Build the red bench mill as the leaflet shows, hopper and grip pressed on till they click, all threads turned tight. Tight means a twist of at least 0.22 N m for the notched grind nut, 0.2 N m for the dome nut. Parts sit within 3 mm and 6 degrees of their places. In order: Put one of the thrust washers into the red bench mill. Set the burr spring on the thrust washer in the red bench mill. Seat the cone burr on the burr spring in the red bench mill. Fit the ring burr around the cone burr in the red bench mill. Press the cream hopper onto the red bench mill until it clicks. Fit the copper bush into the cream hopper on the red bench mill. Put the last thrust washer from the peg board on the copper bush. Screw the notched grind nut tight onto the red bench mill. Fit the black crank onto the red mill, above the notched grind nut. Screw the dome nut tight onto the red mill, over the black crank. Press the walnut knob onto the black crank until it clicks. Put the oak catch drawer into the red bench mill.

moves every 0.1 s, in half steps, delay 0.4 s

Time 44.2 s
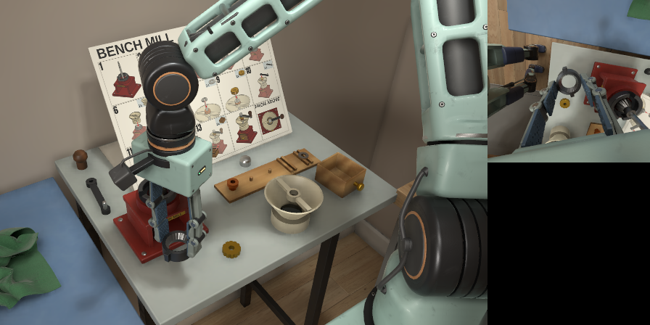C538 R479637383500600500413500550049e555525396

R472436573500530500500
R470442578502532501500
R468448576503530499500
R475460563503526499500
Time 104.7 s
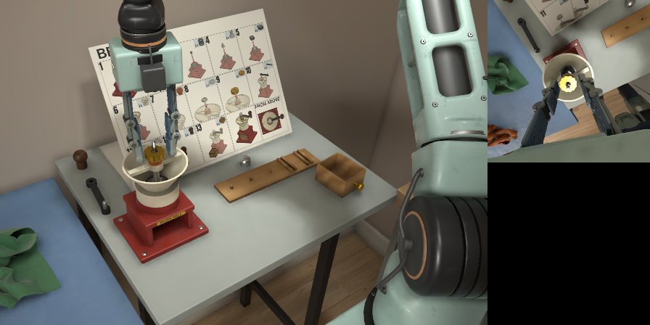C538 R467619414500600500589500546042e554536407

R500500500500388500500e500540525
R500500500500390500500
R498502499500388500500e495540522
R499500497501386498500
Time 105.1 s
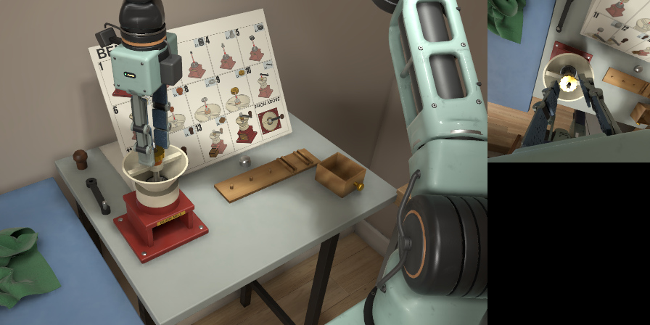C538 R467619414500600500524500597042e555545414

R500500500501388498500e496518507
R500500500500394500500e499508504
R500500500498412499500
R500500500500436500500e499490496
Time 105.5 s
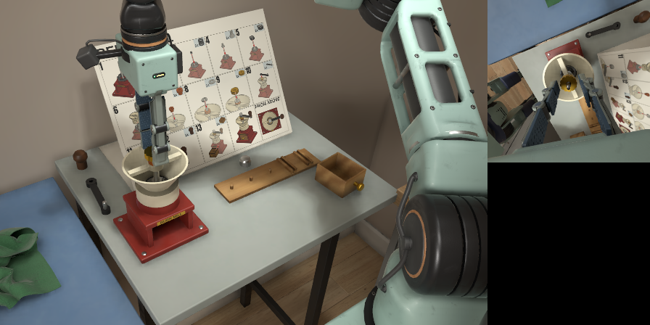C538 R467619414500600500442500581042e555553419

R500502500500466500500
Re502488494
hold
hold
